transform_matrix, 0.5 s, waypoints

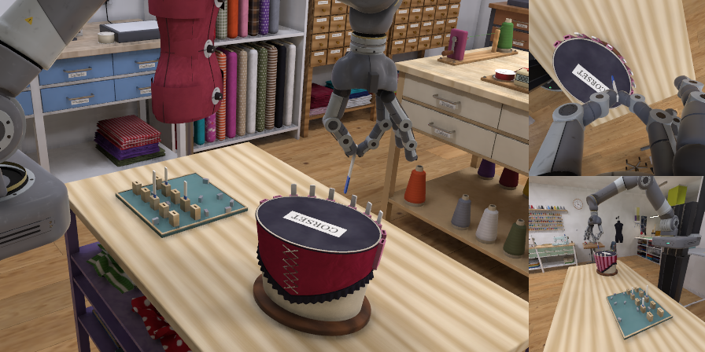R 628 -273 1113, 1 1 -100, 80 -60 0, 0, tips 0 -11 175, 30 95 176, 0 9 177, -30 95 176. Base. Camera -201 -898 1520, 63 65 -42, 73 -68 4
matrix: 0.604 0.797 0.009 0.628 0.797 -0.604 0.010 -0.273 0.014 0.001 -1.000 1.113; gripper: 0.000; thumb: 0.000 -0.011 0.175; index: 0.030 0.095 0.176; middle: 0.000 0.009 0.177; ring: -0.030 0.095 0.176
base: 0.000 0.000 0.000

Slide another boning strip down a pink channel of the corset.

matrix: 0.704 0.710 0.001 0.637 0.710 -0.704 0.014 -0.365 0.011 -0.009 -1.000 1.085; thumb: 0.000 0.010 0.164; index: 0.030 0.096 0.176; middle: 0.000 -0.025 0.157
